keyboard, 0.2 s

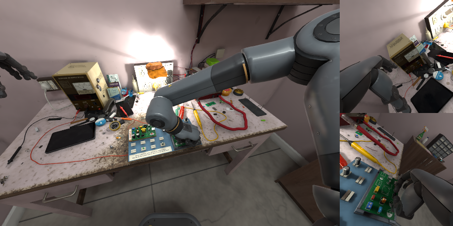R 72 422 270, 0 100 2, 100 0 8, 1, tips 17 33 108, 25 57 109, 6 45 63, -14 43 57. L -500 182 335, 0 100 -1, 21 -1 -98, 96, tips 17 13 122, 29 -106 123, 6 -107 125, -18 -107 121. Base. Head 0 43. Camera 466, 0 68 73, 100 0 0

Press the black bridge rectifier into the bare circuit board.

R> f2 x1
